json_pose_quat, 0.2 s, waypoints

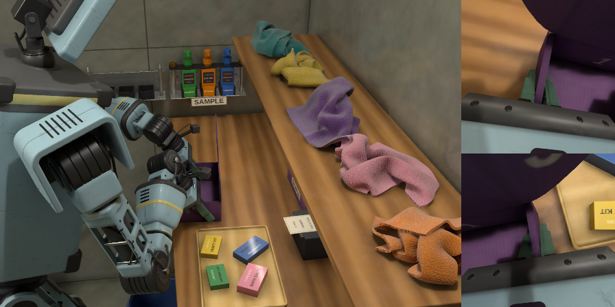R 419 -144 20, 46 -33 -82, -55 -83 2, 9. L 518 42 25, 50 -33 -80, -55 -84 1, 11. Base. Camera -269 -1134 937, 52 68 -51, 80 -61 1
{"right": {"position": [0.419, -0.144, 0.020], "rotation": [0.095, 0.915, -0.274, 0.282], "gripper": 0.009}, "left": {"position": [0.518, 0.042, 0.025], "rotation": [0.094, 0.909, -0.270, 0.304], "gripper": 0.011}, "base": [0.000, 0.000, 0.000]}

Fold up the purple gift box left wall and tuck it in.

{"right": {"position": [0.421, -0.146, 0.006], "rotation": [0.111, 0.912, -0.266, 0.293], "gripper": 0.000}, "left": {"position": [0.518, 0.040, 0.010], "rotation": [0.087, 0.911, -0.267, 0.302], "gripper": 0.005}}
